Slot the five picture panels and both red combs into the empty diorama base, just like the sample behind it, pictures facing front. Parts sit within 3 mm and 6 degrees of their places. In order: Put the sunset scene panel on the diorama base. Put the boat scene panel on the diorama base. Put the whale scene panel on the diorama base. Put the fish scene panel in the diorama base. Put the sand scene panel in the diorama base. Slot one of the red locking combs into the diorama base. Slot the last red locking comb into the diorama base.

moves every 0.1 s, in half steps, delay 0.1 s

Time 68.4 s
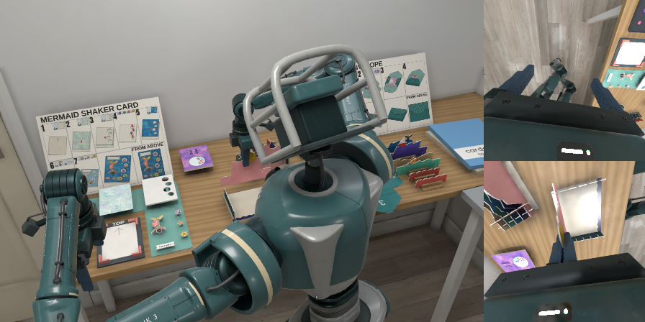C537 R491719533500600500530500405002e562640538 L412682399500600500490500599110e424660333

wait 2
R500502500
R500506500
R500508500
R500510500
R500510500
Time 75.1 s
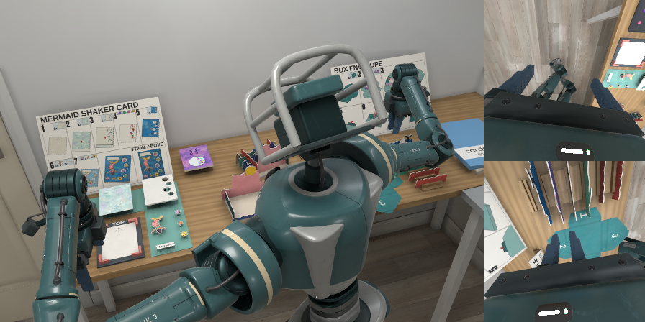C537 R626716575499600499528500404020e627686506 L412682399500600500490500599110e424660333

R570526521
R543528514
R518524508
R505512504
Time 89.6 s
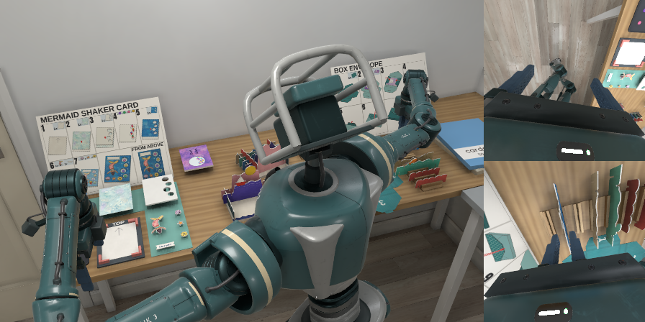C537 R636728590500600500528500404020e620678517 L412682399500600500490500599110e424660333

hold
hold
R500500500
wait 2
R500508500
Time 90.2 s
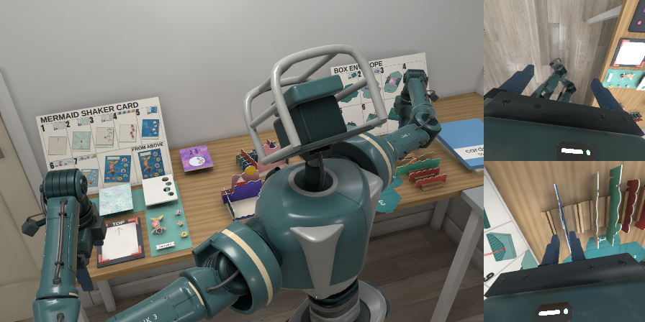C537 R636728590500600500528500404020e620678517 L412682399500600500490500599110e424660333

R500516500
R499530498502502499500
R499540498
R500546500
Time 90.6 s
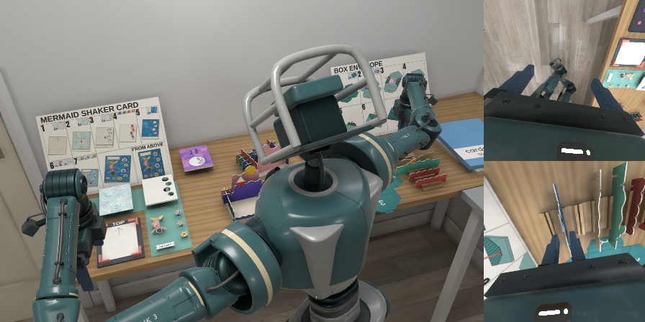C537 R636734589501600501528500404020e621680516 L412682399500600500490500599110e424660333

R501542502
R501532502
R501520502
R500508500
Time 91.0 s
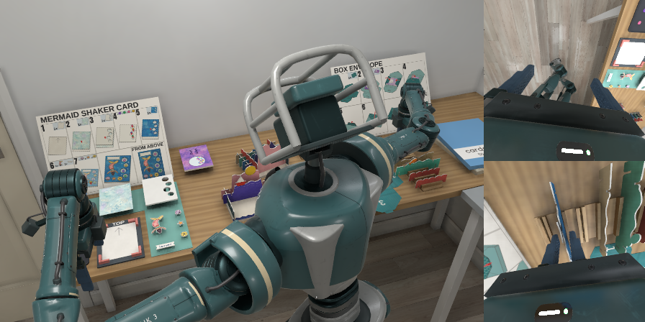C537 R636742590500600501528500404020e620682516 L412682399500600500490500599110e424660333

R500502500
hold
R500500500500500500480
hold
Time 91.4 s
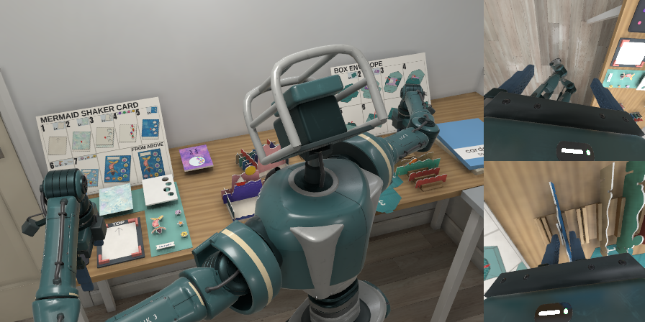C537 R636742590500600501528501404015e620682516 L412682399500600500490500599110e424660333

hold
hold
R500498500
R500490500
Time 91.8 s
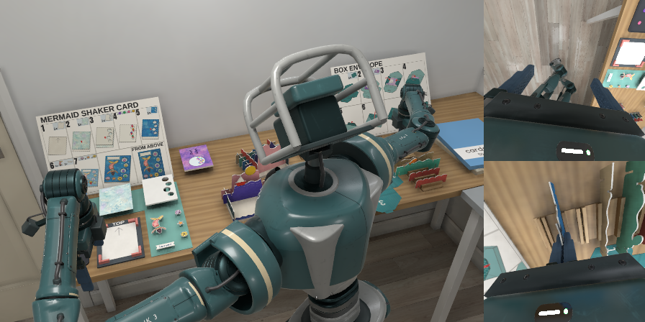C537 R636742590500600501528500404002e620682516 L412682399500600500490500599110e424660333

R500478500
R498460501
R498446501
R499438498
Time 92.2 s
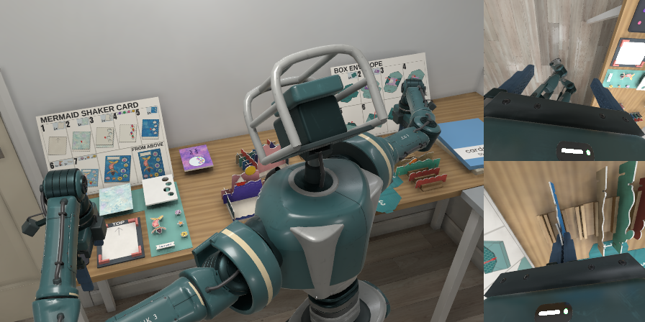C537 R636734590500600501528501404002e621680516 L412682399500600500490500599110e424660333

R499438498
R500452500
R498470501
R500488500
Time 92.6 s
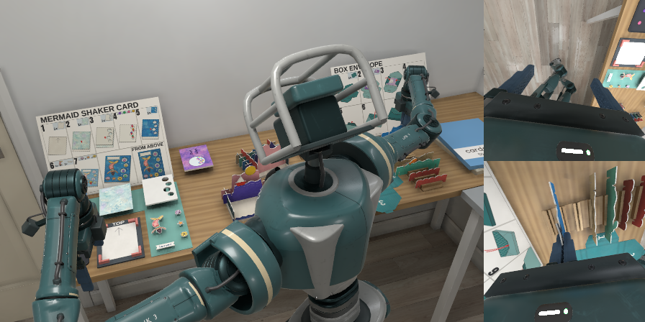C537 R636723590501600501527501404002e621678516 L412682399500600500490500599110e424660333

hold
R500500500
hold
R499498498
R499488498
